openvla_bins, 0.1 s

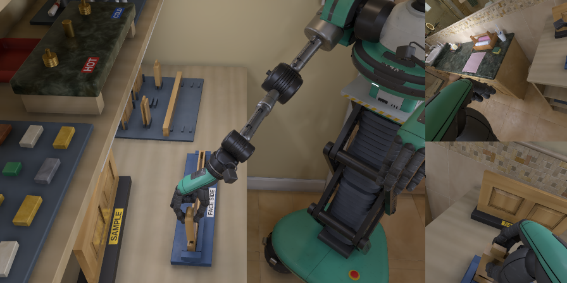R -53 191 985, -4 92 40, -100 -5 0, 15, tips 16 35 124, 23 65 124, 3 64 124, -10 40 66, -22 39 60. L 351 44 744, 0 72 69, 70 -49 51, 96, tips 15 12 123, 21 -106 124, 4 -106 125, -13 -107 122, -28 -104 102. Base. Camera 1836, 0 -73 -69

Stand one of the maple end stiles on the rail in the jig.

128 130 129 128 127 128 0 128 128 128 128 128 128 128 128 128 128 128 128 128 128 128 128 128 128 128 128 128 255 128 128 128 128 128 128 128 128 128 128 128 128 128 128 128 128 128 128
